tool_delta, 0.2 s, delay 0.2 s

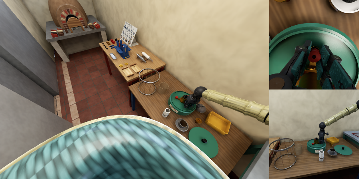R 520 804 413, 0 100 0, -99 0 14, 22. Base. Camera 1624, 0 80 61, 100 0 0

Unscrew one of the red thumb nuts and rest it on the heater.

R500500497500500476492
